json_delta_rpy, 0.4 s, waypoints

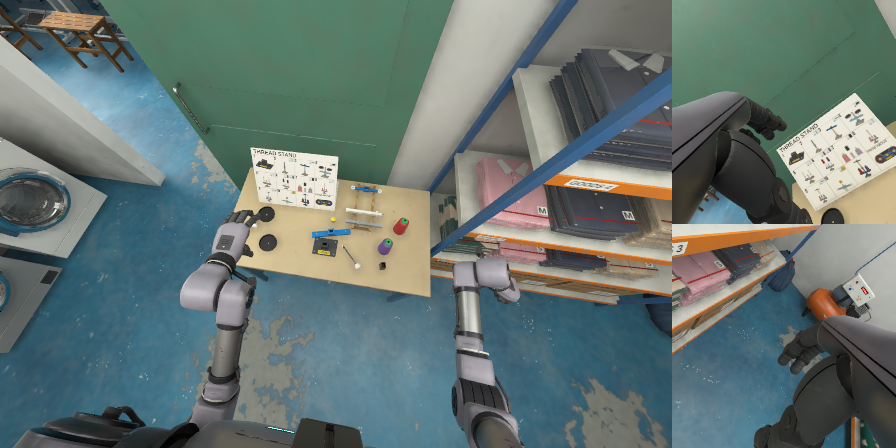R 399 -496 294, -15 -1 -99, 8 -100 0, 69, tips 15 5 125, 24 89 125, 5 89 125, -11 40 66, -27 37 60. L 408 291 476, 43 6 -90, -90 -4 -43, 96, tips 15 12 123, 26 -105 124, 5 -106 125, -16 -106 122, -40 -102 103. Base. Head 9 67. Camera 218 9 1095, 39 6 -92, 16 -99 0

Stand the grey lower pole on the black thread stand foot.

{"right": {"grip": 0.63, "thumb": {"thumb_x": 0.0, "thumb_y": 4.8, "thumb_z": 0.1}, "index": {"index_x": -0.1, "index_y": -4.9, "index_z": 0.4}, "middle": {"middle_x": 0.0, "middle_y": -4.6, "middle_z": 0.0}, "ring": {"ring_x": 0.0, "ring_y": 0.0, "ring_z": 0.4}, "little": {"little_x": 0.0, "little_y": 0.0, "little_z": 0.4}}, "left": {"thumb": {"thumb_x": 0.0, "thumb_y": -0.1, "thumb_z": 0.0}, "index": {"index_x": 0.0, "index_y": 0.1, "index_z": 0.0}, "middle": {"middle_x": 0.0, "middle_y": 0.1, "middle_z": 0.0}}}
